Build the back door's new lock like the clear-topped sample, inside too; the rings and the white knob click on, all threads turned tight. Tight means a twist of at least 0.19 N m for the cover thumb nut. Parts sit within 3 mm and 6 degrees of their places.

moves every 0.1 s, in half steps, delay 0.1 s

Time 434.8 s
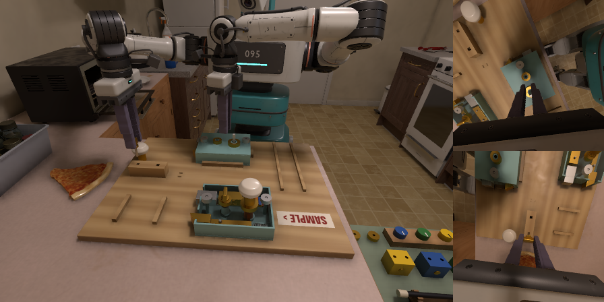C533 R440578384500600499492499400027e403528448 L500582408500600500537500593014e572512394

R591482547 L582484485
R597494546 L584492486
R598504547 L584498486
R598508547e526486475 L585504485
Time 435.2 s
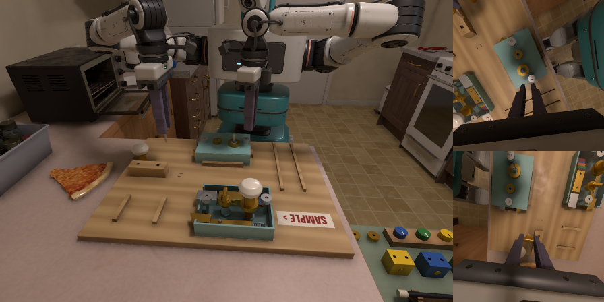C533 R460575394499600499492499400027e407524445 L518579405499600500537500593014e590511394

R596510548e531484471 L585512485e584512515
R596512548e535488467 L581518486
R591516544e539490465 L560522490
R578518538 L539524493
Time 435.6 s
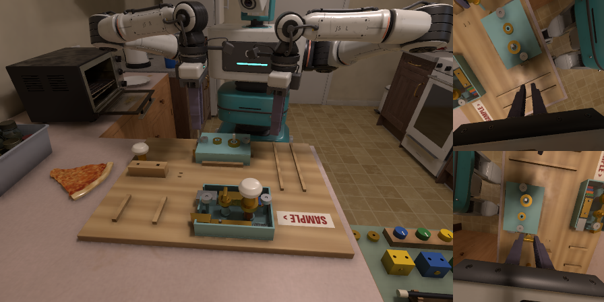C533 R481577404499600500492500400027e414521438 L536582401499600500537500593014e609515397

R555518527 L518516497
R533516517 L504506498
R515510507
hold
